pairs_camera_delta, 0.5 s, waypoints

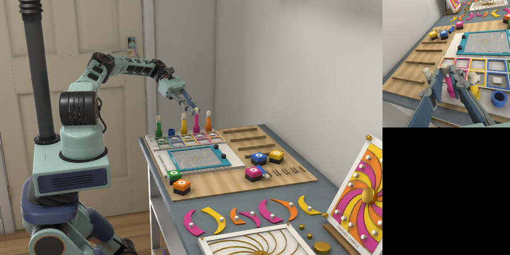R 9 -74 1897, 59 65 -49, -76 24 -61, 17. Base. Camera 747, 0 -93 -37

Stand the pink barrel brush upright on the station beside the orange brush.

position x=+0 y=+16 z=+6 grip=-4
